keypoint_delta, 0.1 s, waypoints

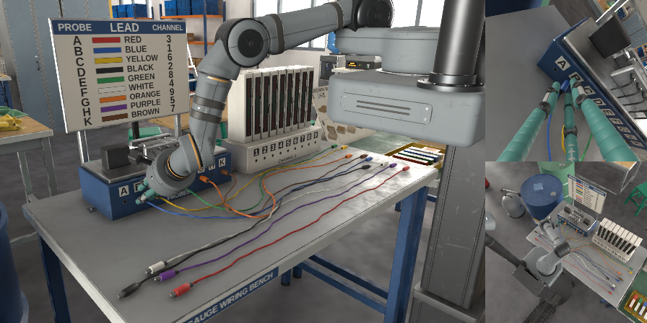R -258 417 920, -55 60 58, -40 -80 44, 27. Base. Camera 480, 0 33 94, 100 0 0

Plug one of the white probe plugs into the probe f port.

R509491492498500499497500498 B499500500
